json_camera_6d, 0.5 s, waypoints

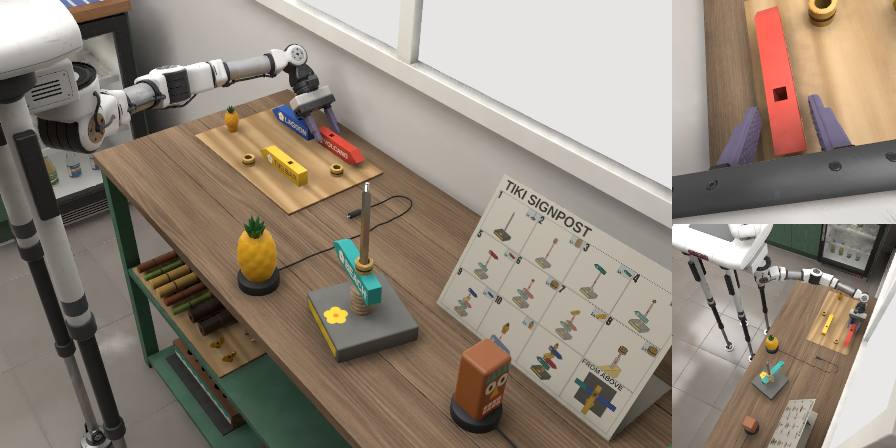R -23 -245 1937, 42 91 1, -79 38 -48, 50. Base. Camera 1035, 1 -79 -61
{"arm": {"position": [-0.023, -0.245, 1.937], "rotation": [0.439, -0.190, -0.878, -0.794, 0.375, -0.479], "gripper": 0.050}, "base": [0.000, 0.000, 0.000]}

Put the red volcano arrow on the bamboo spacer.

{"arm": {"position": [-0.022, -0.237, 1.940], "rotation": [0.445, -0.186, -0.876, -0.793, 0.372, -0.482], "gripper": 0.010}, "base": [0.000, 0.000, 0.000]}
